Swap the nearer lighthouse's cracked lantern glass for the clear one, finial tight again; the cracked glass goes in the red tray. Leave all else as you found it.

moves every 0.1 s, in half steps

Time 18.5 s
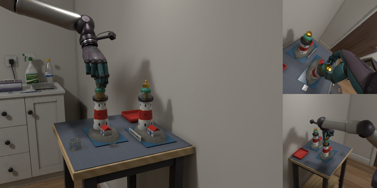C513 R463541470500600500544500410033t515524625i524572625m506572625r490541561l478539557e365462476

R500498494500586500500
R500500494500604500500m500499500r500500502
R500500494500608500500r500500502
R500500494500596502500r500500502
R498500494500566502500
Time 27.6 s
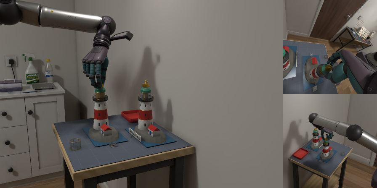C513 R464541470500600500473500404028t515526623i524568625m506569625r490540566l479539559e382478479

Rt500496501
Rt500499500
Rt500501500
Rt500503500
Rt500501500
Rt500505500i500496500m500495500
hold
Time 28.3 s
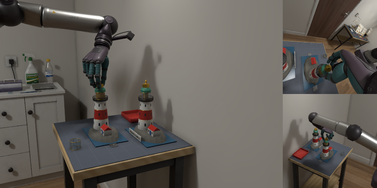C513 R464541470500600500470500405030t515524624i524569625m506569625r490540566l479539560e384479478

Rt500504500i500496500
Rt500504500i500496500m500495500
Rt500504500i500496500m500495500
Rt500499500i500496500m500495500
Ri500496500m501500500
Ri500495500m500501500
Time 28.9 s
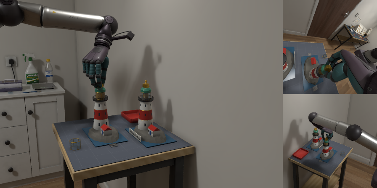C513 R464541470500600500470500405021t515527625i524562625m507563626r490540566l479539560e384479478

R500500498t500507499i499498500m500497499
Rt501520494i498493497m499490496r500500497l500500498
Rt501521494i498492497m499489496l501500497
R500500498500494500500t502522493i498490496m499489495r500500497
R498498500500486500500t502523492i498489496m500488495r500500497l501501497
R498498500500478500500r500500497
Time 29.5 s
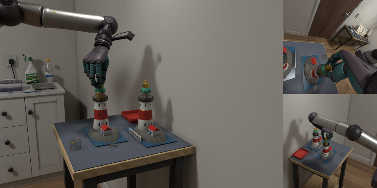C513 R464541470500600500471500404016t515530624i524561625m505561625r490540563l479539557e383479478

R498498502500474500500r500500497l500500498
R500498502502474500500t502524492i498488496r500500497l500500498
R500498502502474498500t501526490i498486495m499486494l500500498
R500498500502474498500t500529488i498484494m499485493r500501497l500501498
R500498500500474498500t500530487i497482493m499484492l500501498
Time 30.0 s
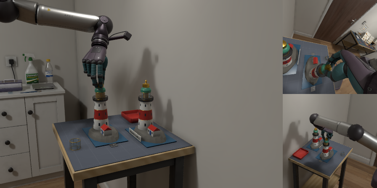C513 R464541470500600500489500401015t518531624i524562625m506561625r490540559l479540553e378475479

R500498500500474500500t499530487i497482493
R500498500500474500500r499501499l500501498
R498498500500474500500
R498498500500474500500t497529488r499501499
R498498500500474498500
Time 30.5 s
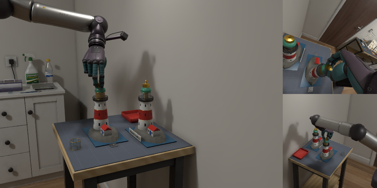C513 R463541470500600500506500400014t520532624i524562625m504560625r490542557l478542551e374472480

R498498500502474498500t495528488r500502499
R500498498502472498500
R500498500500472500500t492528488
R500498500500472500500
R500498500500472500500t490528487
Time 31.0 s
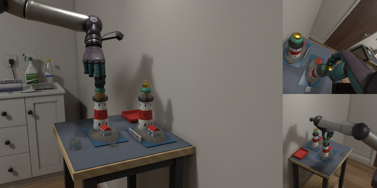C513 R463541470500600500523500403014t522532624i524562625m504560625r490543556l478542551e370468479

R498498500500472500500
R496498500500474500500
R496498500500474500500t488528487
R496498498502474500500
R496498498502472500500
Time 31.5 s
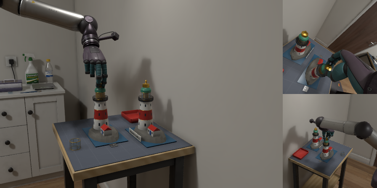C513 R463541470500600500539500408015t517532624i524563625m504560625r490543556l478542551e366464478

R498498498502474498500
R498498500500480498500t491528487m501486493
hold
R500498500500494500500
hold
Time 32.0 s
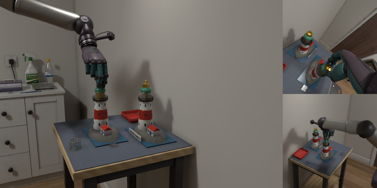C513 R463541470500600500549500413015t517532624i524563625m505560625r490543556l478542551e364462477

hold
Rt491528487
R500498498500480500500t490523491i498487496m501488495
R500498498500446500500t491519493i499489497m501490496
R498498498502408500500t493516494i499491497m501491496
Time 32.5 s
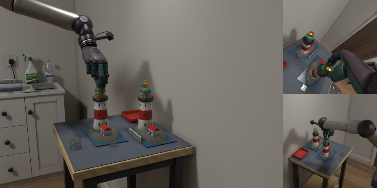C513 R464541470500600500557500418016t512531624i524562625m505561625r490543556l478542551e363460475

R498498498502380500500t496515495i499491497m501492497
R496498496502372500500t502513496i498494497
R496498496500378500500t503512497i498495498m500491497
R496498496500388498500t504512497i498496499m500492497
R496498498500396498500t503511497e537452365
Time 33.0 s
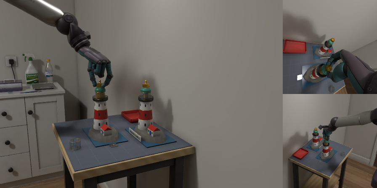C513 R464541470499600500599501484016t509531624i524561625m506562625r490543556l478542551e362445454

R496498496502404498500t503511497e543466369
R498498496502408498500t503511497e547480375
R498498496502410498500e551492379
R498498496502410498500t503511497
R498498498502408500500
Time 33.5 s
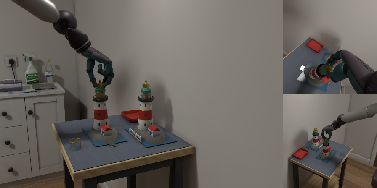C513 R464541470500600499589501546017t512530624i524562625m506562625r490543556l478542551e371440430

R498498498502406500500
R498498498502392500500t502511497m500493498
R498498498504376502500e590558412
R498496498504362502500
R498496496504354502500
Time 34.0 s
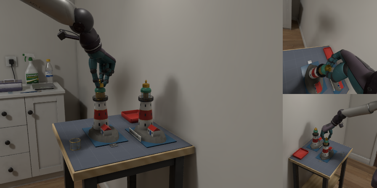C513 R464541470500600498533501595017t513529624i524561625m506561625r490543556l478542551e386448412

R498498496504352502500t503512497
R498498496502352502500
R500498496502352502500
R498498494500354502500
R498498494500372502500
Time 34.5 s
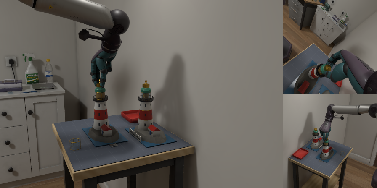C513 R464541470501600501437500577017t516529624i524562625m507560625r490543556l478542551e407469413

R498498494498396502500t500510497i499495498m500497498
R498498494498430502500t500504499i500498499m500498499
R498498494498464502500t500499500i500501500m500501500
R498498494498506502500t500496500i500502500m500502500
R498498496500542500500t500494500i499504500m500504500
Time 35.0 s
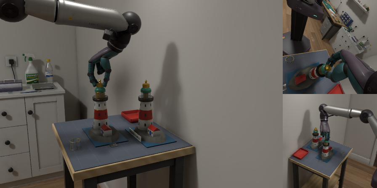C513 R464541470500600500409500541021t516528624i524564625m506563626r490543556l478542551e413478422

R500498496500582500500t500493500i499507500m500509500r500499502l500499501
R498498496500614500500t500497500i500505500m500509499r500498506l500498505
R498498498500636500500m500505500r500498504l500498504
R498498498502648500500t500501500m500501500r500498506l501499506
R498498498502652500500m500498500r500499505e395390470
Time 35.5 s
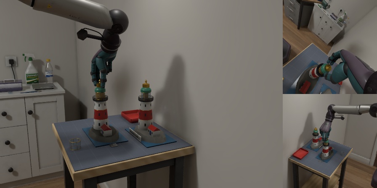C513 R464541470500600499458501591033t516523624i524570625m506571625r490541561l478540555e403463410

R498498496502652500500r500499505l501500504
R498498496502652500500r500500502
R498498494502650500500r500500501
R498498494502636498500
R498498496502618498500
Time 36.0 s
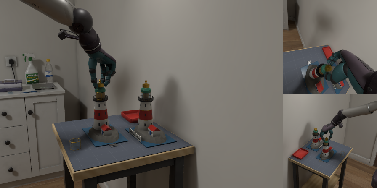C513 R464541470499600499554502584032t516523624i524570625m506570625r490540566l479539559e382445415

R498498496502604498500
R500496498500596498500
R500494498500592498500e438486615
R500492500500590496500e442496615
R498494498500590496500e447508617
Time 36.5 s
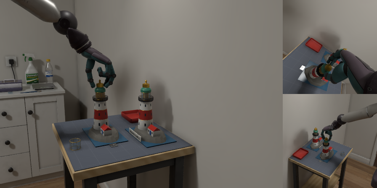C513 R464541469498600500595502532032t516523624i524570625m506570625r490540566l479539559e369440435

R500496498500594496500
R500496498500600498500
R502494500500608498500
R502492500498624496500
R500492498498636496500
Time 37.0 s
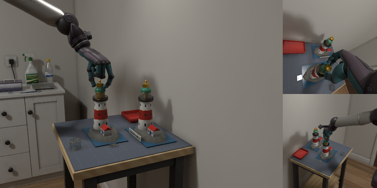C513 R464542469498600501596502472032t516523624i524570625m506570625r490540566l479539559e361448461

R500494500496646496500
R498494500498650498500
R498498500498650500500
R496498498500646500500t499505500i500495500m500495500
R496500498500636502500
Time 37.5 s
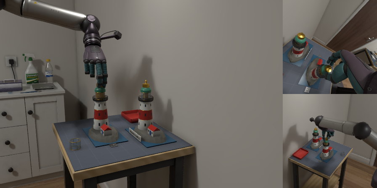C513 R464541470501600501520501402030t515524624i524569625m506569625r490540566l479539559e370469479

R496500498498614502500i500495500
R496500498498574502500t500504500i500495500m500495500
Rt500501500i500495500m500495500
Rt500499500i500495500m500498500
R498500498502506500500t501502499i499499499
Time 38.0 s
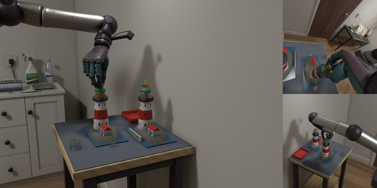C513 R464541470500600499470499404021t515527625i524562626m507563626r490540566l479539559e383479478

Rt501508498i499498499m500497499r500500499l500500499
Rt501513497i499496498m499495498r500500497l500500497
R498500496500498500500t501514496i499494498m499494497
R498498496500472500500t501512497m499493497r500500497
R498498496500436500500t501512497r500500497l501501498
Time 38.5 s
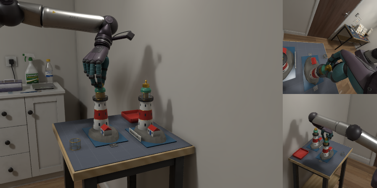C513 R464541470500600500472500404018t515529624i524561625m506563625r490540563l479540556e383478478

R498498496500400500500m500494498l501501498
R498498496500374500500r500500497l501501498
R498498496500360500500t499512497r500501497l500500498
R498498496500352498500
R498498496498350498500m500495498r500501497l500500498
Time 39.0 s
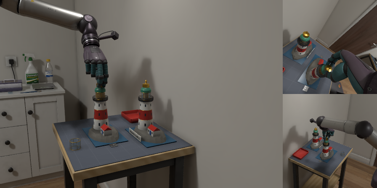C513 R464541470499600501550502413018t516529624i524561625m506562625r490541559l479540553e365462476

R496498496498350498500
R496500496500362498500
R496500496500376498500t498513496r500501499l500501499
R496498496502388496500
R496498496500398496500
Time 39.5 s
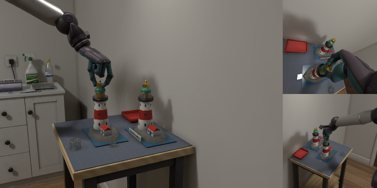C513 R464541470498600500599502488017t516530624i524561625m506562625r490542556l478541551e362444453

R498498494502404496500t497512497r499501499e543470369
R500498494500408498500
R500498494502410498500e552496387
R500498494502410498500
R500498494502408498500
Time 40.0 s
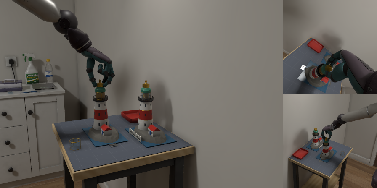C513 R463541470499600499587501549017t515530624i524562625m506563625r490543556l478542551e372440429

R502498494502400498500
R502496494504384500500
R502496496504368500500
R502496496504358500500e607580438
R502496496504352500500
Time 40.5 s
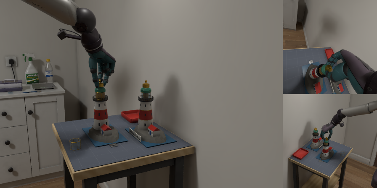C513 R463541470500600498525502597018t515529624i524561625m506563625r490543556l478542551e388449411

R502498496504350500500
R502498496502350502500
R502498496502350502500
R502498496500360502500
R502498496500380502500
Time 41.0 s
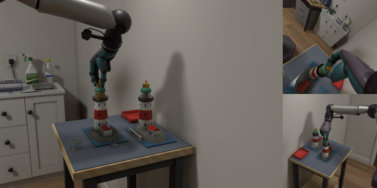C513 R464541470501600500431501572018t515530624i524562625m506563625r490543556l478542551e408470415

R500498498500410502500t498507498i499497499m500497499
R500498498500444502500t500501500i500499500m500499500
R500498498500480502500t500498500i500501500m500501500
R500498498500520500500t500496500i500503500m500503500
R500498498500558500500t499494500i500506500m500506500r500499501l500499501
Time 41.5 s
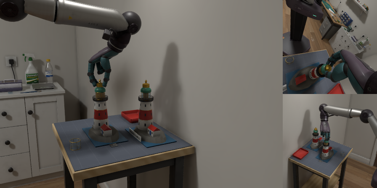C513 R464541470500600500410500543022t515528624i524564625m506565625r490543556l478542551e412478422

R498498498500596500500i499506500r501497503l500498504
R498498498500624500500t500497500r500498506l500499503
R498498496500640500500r500499504l501499505e417394438
R498498496500648500500r500500503l501499504
R498498496502650500500r500501504l501499504
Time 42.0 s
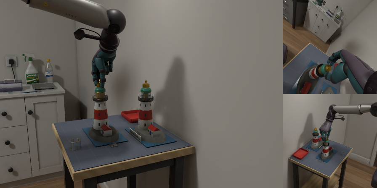C513 R464541470500600499466501594032t515523624i523570625m506570626r490540561l478539557e401461411

R498498496502652500500
R498498494502652500500t500501500r500501503l500500502
R498498494502646498500r500500502
R498498494500628498500
R498496496500612496500
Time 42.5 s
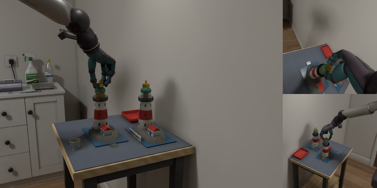C513 R464541470499600499561501579031t515524624i523570625m506570626r490541566l478539560e380444417

R500496498500600498500
R500494500502594496500
R500494500500590498500e440494615
R500494500500588498500e444504613
R500494498500592498500
